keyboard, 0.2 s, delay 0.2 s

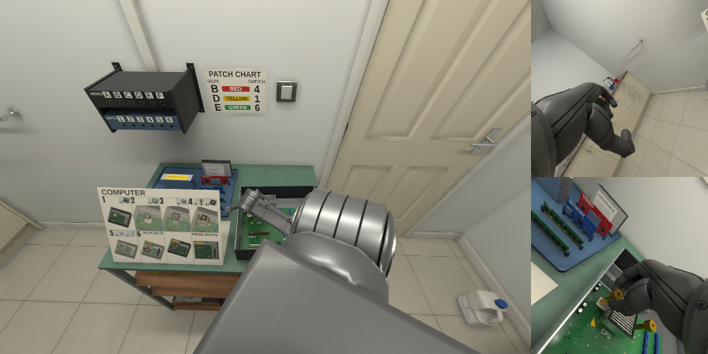R -70 693 490, -2 100 2, -8 -2 100, 11, tips 12 27 104, 20 50 105, 6 50 105, -9 34 48, -18 34 43. L -564 395 -104, -40 91 14, 71 40 -58, 28, tips 13 -11 91, 13 -67 92, 5 -36 62, -8 -34 55, -18 -33 50. Base. Head -60 46. Camera 773, 0 72 70, 100 0 0

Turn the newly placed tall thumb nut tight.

R> q14 z2 thumb -2 -9 2 index 1 4 1 middle 0 3 1
